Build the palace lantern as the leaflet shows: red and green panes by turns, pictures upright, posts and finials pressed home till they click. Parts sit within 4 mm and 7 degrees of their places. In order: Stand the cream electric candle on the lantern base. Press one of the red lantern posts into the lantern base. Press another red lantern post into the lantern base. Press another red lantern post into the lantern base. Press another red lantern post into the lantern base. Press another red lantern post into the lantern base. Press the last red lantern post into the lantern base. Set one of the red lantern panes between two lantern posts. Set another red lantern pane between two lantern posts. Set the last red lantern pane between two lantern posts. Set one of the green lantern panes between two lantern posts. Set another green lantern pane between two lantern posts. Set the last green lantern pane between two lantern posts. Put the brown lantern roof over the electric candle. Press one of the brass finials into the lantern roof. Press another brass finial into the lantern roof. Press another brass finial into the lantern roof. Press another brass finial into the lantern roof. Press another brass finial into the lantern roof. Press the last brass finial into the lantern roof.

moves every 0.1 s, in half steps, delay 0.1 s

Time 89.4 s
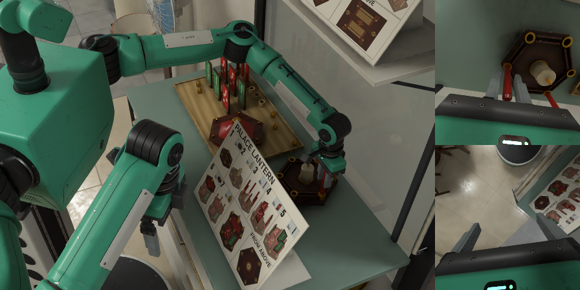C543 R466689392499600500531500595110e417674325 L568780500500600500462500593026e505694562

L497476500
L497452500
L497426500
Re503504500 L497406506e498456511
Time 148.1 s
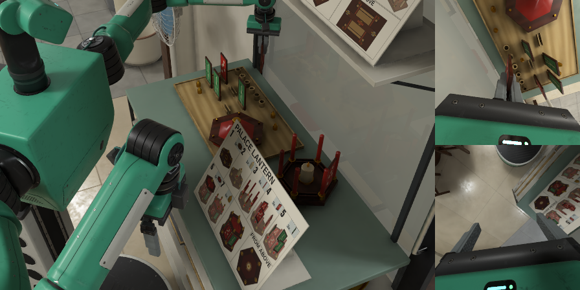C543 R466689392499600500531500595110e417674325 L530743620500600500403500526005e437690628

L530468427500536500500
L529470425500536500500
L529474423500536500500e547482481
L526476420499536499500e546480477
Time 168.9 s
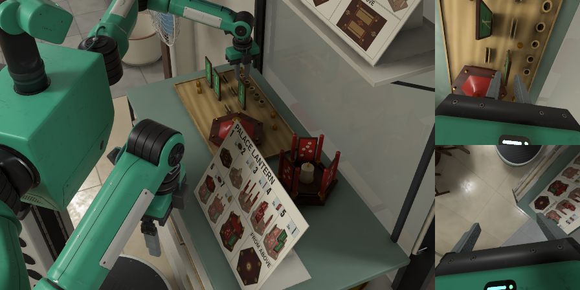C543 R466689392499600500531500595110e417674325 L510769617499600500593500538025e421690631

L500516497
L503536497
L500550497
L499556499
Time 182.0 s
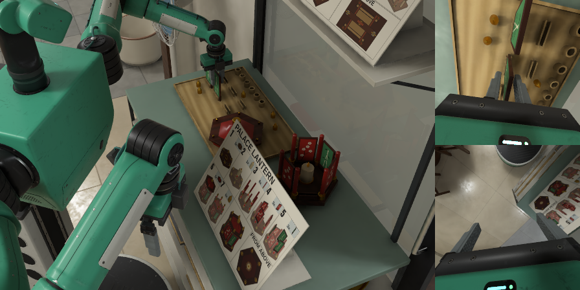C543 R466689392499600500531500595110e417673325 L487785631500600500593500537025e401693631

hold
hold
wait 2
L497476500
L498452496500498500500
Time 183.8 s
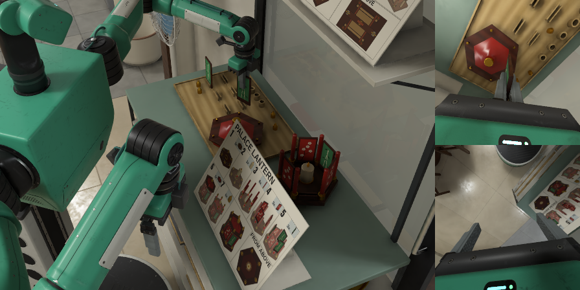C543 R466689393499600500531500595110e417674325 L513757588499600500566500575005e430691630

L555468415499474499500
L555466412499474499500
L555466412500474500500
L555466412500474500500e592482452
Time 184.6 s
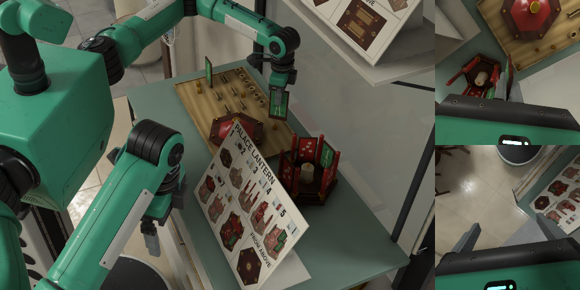C543 R466689392499600500531500595110e417674325 L538744550500600500531500595005e469685612

L548470408500474500500
L546472406499476499500e571482424
L542476402499482499500e565482421
L536482403500490497500e560486419
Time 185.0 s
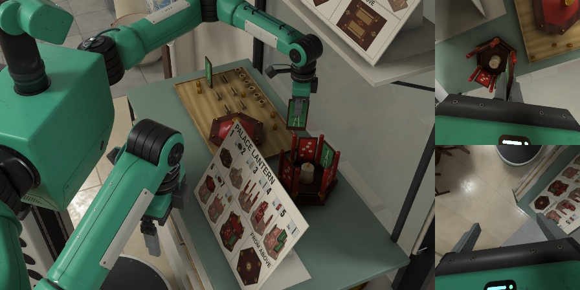C543 R466689392499600500531500595110e417673325 L550738530499600500511500599005e485681597

L529496401e557490413
L521512404
L509542423
L500574450
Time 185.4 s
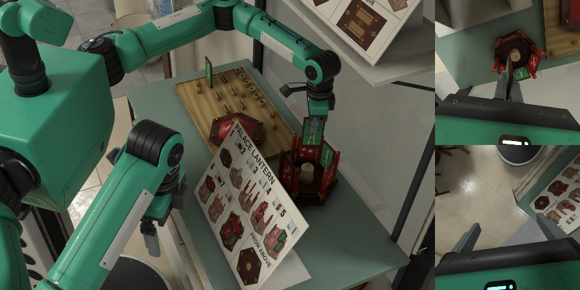C543 R466689392499600500531500595110e417674325 L557737508500600501506499600005e497679580

L497594480
L496602496e511540483
L497598503
L499588501
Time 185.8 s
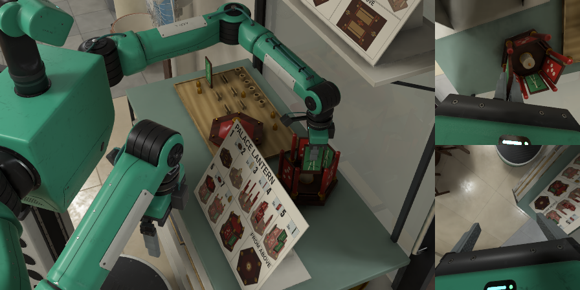C543 R466689392499600500531500595110e417674325 L558757501500600501506499600005e500687574

L497572500
L499550499500500500500
L497524500
L497506500
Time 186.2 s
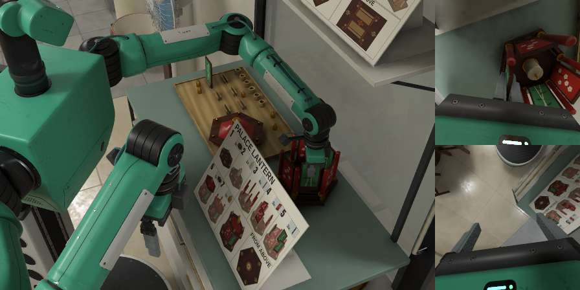C543 R466689392499600500531500595110e417674325 L558773502500600500506500600005e501694572

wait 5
L499498501
hold
hold
hold
L497500500
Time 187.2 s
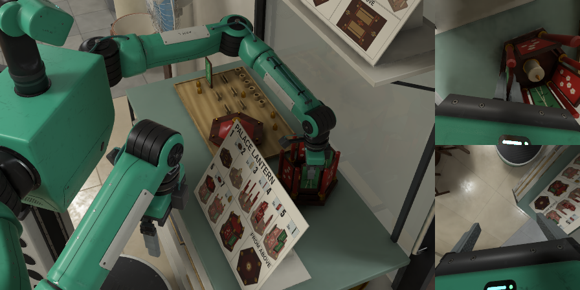C543 R466689392499600500531500595110e417674325 L558775502500600500506500600005e501695572

L499504499
L499508499
L499508499
L499506499
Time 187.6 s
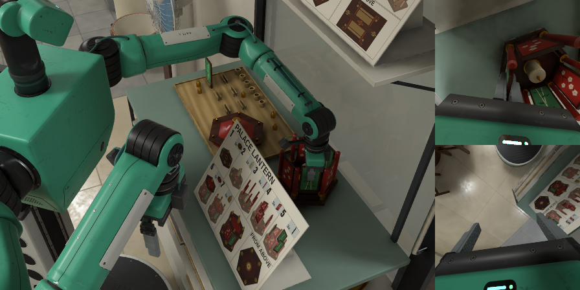C543 R466689392499600500531500595110e417674325 L558776501500600500506500600005e501696572

L497508500
L497510500
L497510500
L497508500
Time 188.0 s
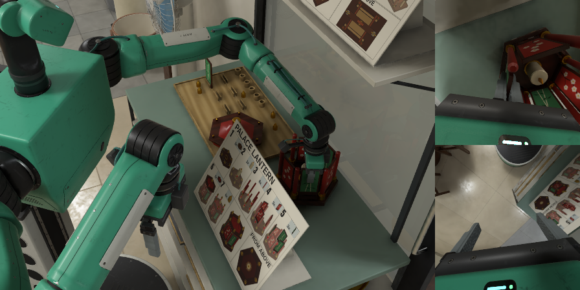C543 R466689392499600500531500595110e417674325 L558778501500600500506499600005e501697571

L499508501
L499508501
L497510500e504502490
L497510500
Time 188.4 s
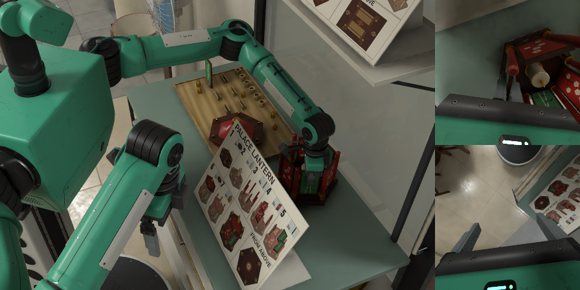C543 R466689392499600500531500595110e417674325 L558781501500600500506500600005e501698571

L497508500
hold
L499498501
hold
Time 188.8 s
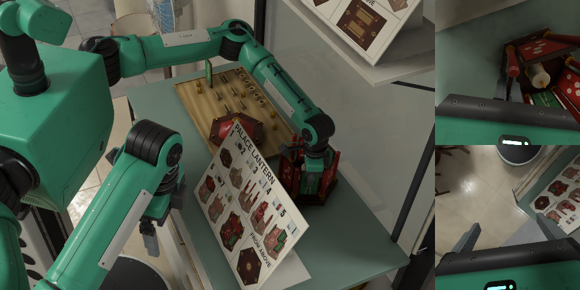C543 R465689392499600500531500595110e417674325 L558781501500600501506499600005e502698570

hold
hold
hold
L497500500
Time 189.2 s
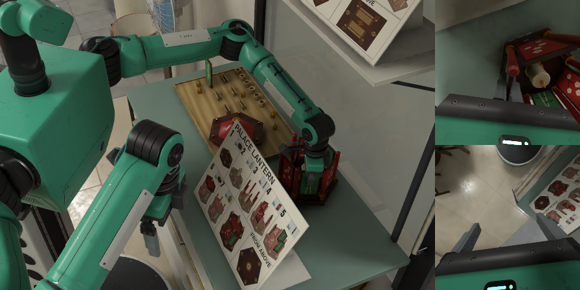C543 R466689392499600500531500595110e417674325 L558781501500600500506500600005e502698571

L497500500500500500510
L497500500500500500506
hold
hold
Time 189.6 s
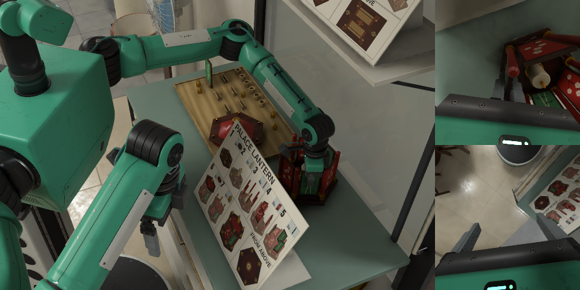C543 R466689392499600500531500595110e417674325 L558782501500600500506500600011e501698571

hold
hold
hold
hold
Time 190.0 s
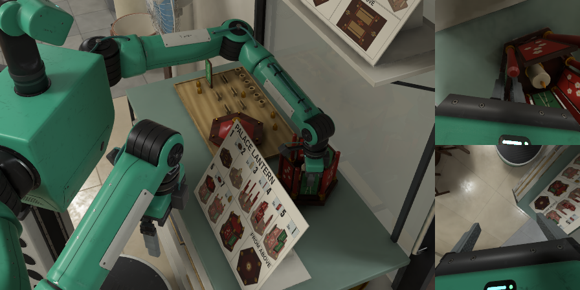C543 R466689392499600500531500595110e417674325 L558781501500600500506500600011e501698571

L497494500500500500505
L497476500
L497454500500500500507
L497428500
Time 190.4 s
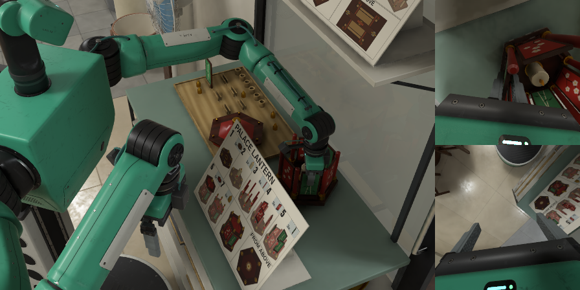C543 R466689392499600500531500595110e417674325 L558778501500600500506500600022e501697571

L496414504
L487416523e490462526
L475432545e479468546
L463454569500504500500e464480565
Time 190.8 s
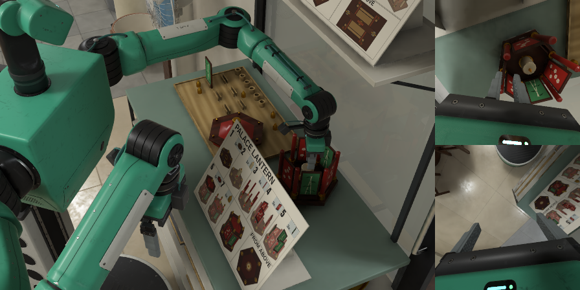C543 R466689392499600500531500595110e417673325 L556761505500600500506500600021e500690576

L453476588500508500500e454490575
L449490595500514500500
L448496597501520501500
L448500597501524501500
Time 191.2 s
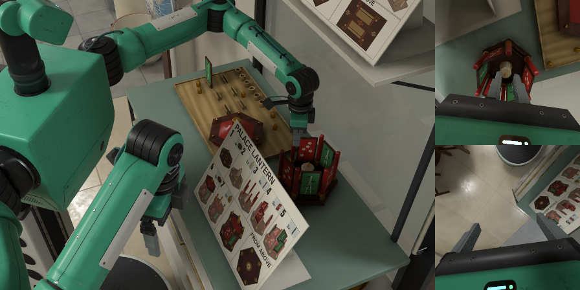C543 R466689392499600500531500595110e417674325 L546757523501600500515500599022e489687593

L448502594500524500500
L449502595500522500500
L449502595501522501503
L449502595501524501500
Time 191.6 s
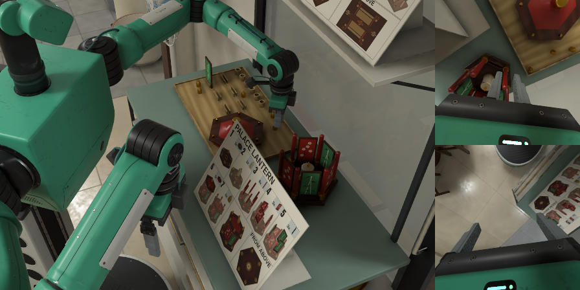C543 R466689392499600500531500595110e417674325 L535757545501600500532500595024e473688610

L448502594500524500500
L448502594500522500500
L449502595501522501500
L449500595501522501500
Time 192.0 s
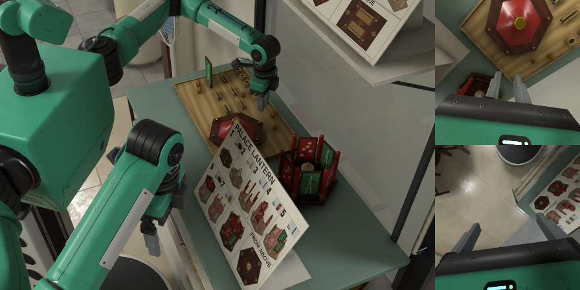C543 R466689393499600500531500595110e417674325 L524758566501600499548500588025e453689622

L448500597501524501500
L448500594501524499500e414506524
L449500592501522499500e416510520
L449498595501522501500e418510514
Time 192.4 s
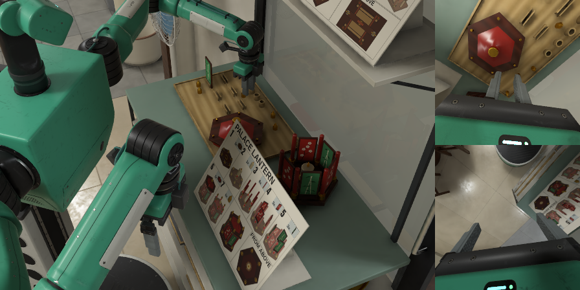C543 R466689393499600500531500595110e417674325 L513759587501600500563500577025e433690629

L449496595501522501500e425506510
L449498595500522500500e425504507
L447498595500524500500e425504504
L448496594503524500500e431504501
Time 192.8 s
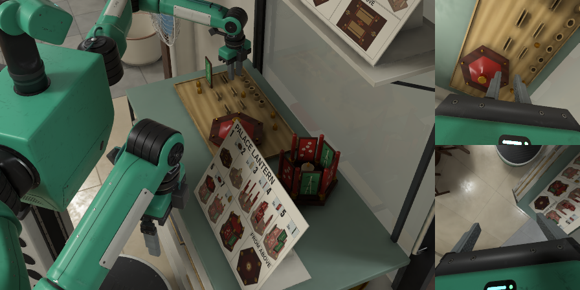C543 R466689393499600500531500595110e417674325 L502759608500600499576500565025e414692632

L451496594503524500500e442504498
L451498594500522500500
L448500594500522500500
L448504594503524500500
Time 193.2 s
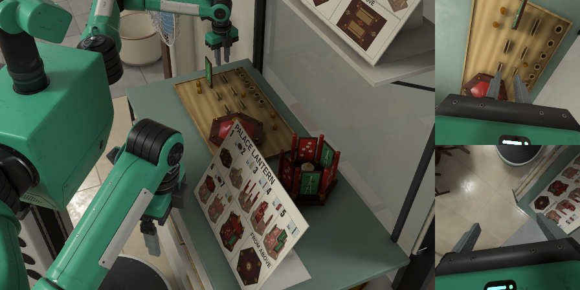C543 R466689392499600500531500595110e417673325 L491759629500600499586500551025e400692631

L451508591503522500500e462504494
L452520584501516501500
L459534571500510500500
L472540545
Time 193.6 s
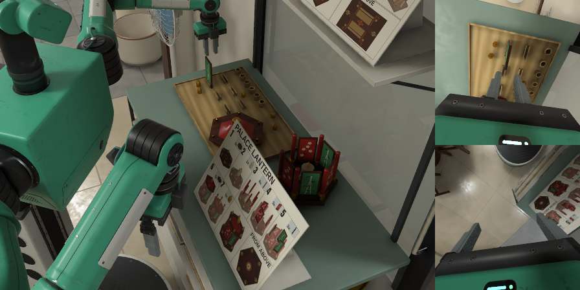C543 R466689392499600500531500595110e417674325 L481762648500600499592500538025e391693630

L488536516
L496522502
hold
hold
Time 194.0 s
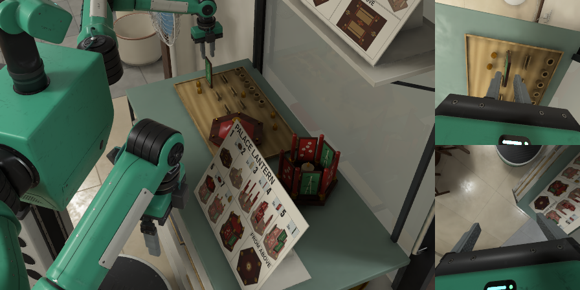C543 R466689393499600500531500595110e417674325 L479769653500600499593500537025e391693630

hold
hold
L499498499
hold
L498498496
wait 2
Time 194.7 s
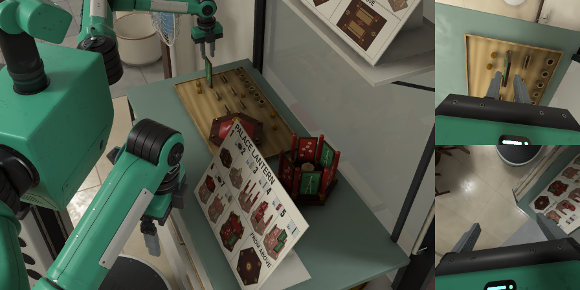C543 R466689393499600500531500595110e417674325 L479769652500600500593500537025e391693630

hold
L498516496
L498536496e510514501
L500548497
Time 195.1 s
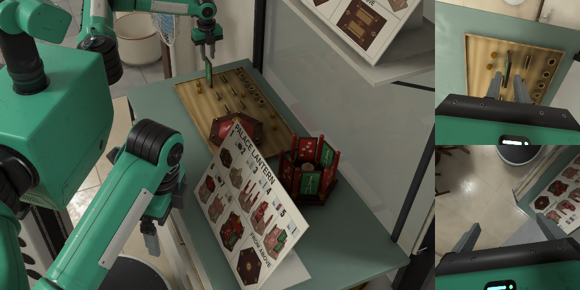C543 R466689392499600500531500595110e417674325 L479772652500600500593500537025e391693630

L500554497
L499548499500498500500
L499534499
L497516497
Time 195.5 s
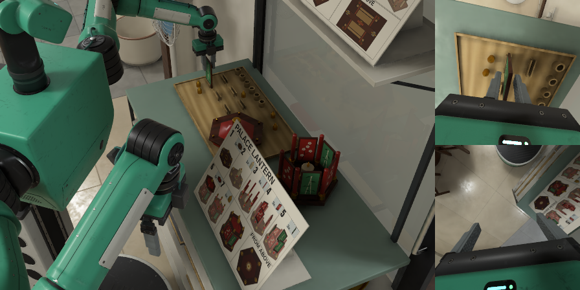C543 R466689393499600500531500595110e417674325 L479783652500600500593501538025e394696630

L496502499
hold
L499498499501500499475
L499498499
